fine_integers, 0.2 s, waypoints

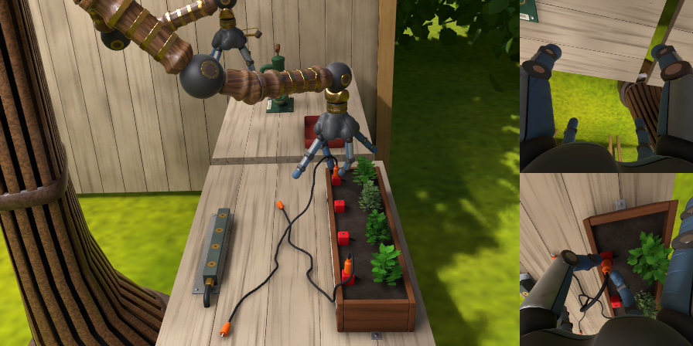R 774 -246 930, -1 -1 -100, 25 -97 1, 30, tips 0 -24 179, 146 0 157, 0 25 179, -146 0 158. L 611 368 1065, 0 0 -100, 57 -82 0, 195, tips 0 110 179, 110 0 179, 0 -110 179, -110 0 179. Base. Camera 161 -1708 1731, 22 86 -46, 96 -28 -6
77359,-24616,93034,31084,3990,-225,2991,0,-2438,17905,14627,2,15738,-10,2513,17905,-14551,2,15808,61064,36801,106511,-29958,-9454,26,19540,0,10975,17883,10980,0,17880,-1,-10980,17880,-10983,2,17879,0,0,0

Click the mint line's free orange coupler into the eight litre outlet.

77387,-24642,96375,31082,3998,-226,2991,0,-2433,17908,14616,2,15764,-21,2519,17902,-14549,2,15765,61052,36800,106512,-29962,-9456,26,19540,0,10975,17883,10980,0,17880,-1,-10981,17880,-10983,2,17879,-8,-1,0
